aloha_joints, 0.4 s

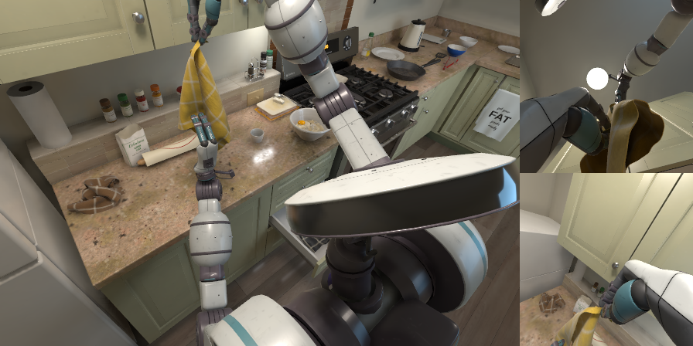R joints 114 27 -35 89 67 -98 28, 762 -96 1527, 18 23 -96, 89 37 25, 0, tips 19 49 154, 30 63 155, 6 62 155. L joints 47 -1 -27 97 19 44 -23, 743 -55 1279, 80 -17 58, 56 -12 -82, 2, tips 22 -45 153, 30 -71 154, 6 -64 155. Torso joints 487. Base. Camera 34 264 1796, 54 -45 -71, -61 -79 4
[0.813, -0.017, -0.464, 1.695, 0.334, 0.769, -0.402, 0.01, 0.022, -0.045, 0.153, 0.030, -0.071, 0.154, 0.006, -0.064, 0.155, 1.995, 0.479, -0.611, 1.557, 1.161, -1.711, 0.489, 0.00, 0.019, 0.049, 0.154, 0.030, 0.063, 0.155, 0.006, 0.062, 0.155, 0.487, 0.000, 0.000, 0.000]

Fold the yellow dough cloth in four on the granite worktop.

[0.813, -0.016, -0.464, 1.696, 0.335, 0.769, -0.403, 0.00, 0.022, -0.053, 0.154, 0.030, -0.064, 0.154, 0.006, -0.061, 0.155, 1.995, 0.479, -0.611, 1.557, 1.161, -1.711, 0.490, 0.00, 0.026, 0.086, 0.137, 0.028, 0.038, 0.143, 0.007, 0.050, 0.148, 0.487, 0.000, 0.000, 0.000]
